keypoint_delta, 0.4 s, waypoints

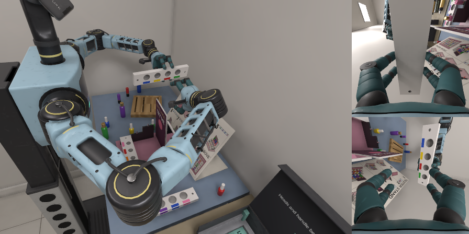R 39 377 625, -38 39 83, -21 -92 34, 74, tips 19 -45 131, 19 45 131, -19 45 131, -19 -45 131. L -13 375 809, 46 19 -87, -8 98 17, 50, tips 18 33 131, 19 -33 131, -19 -33 131, -19 33 131. Base. Camera 767, 4 61 79, 100 -7 0

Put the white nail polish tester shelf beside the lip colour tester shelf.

R475540542482424551518399492i500500500m500500500r500500500 L572518465489445475477473497t500483496i500525493m500525493r500474493 B500500500
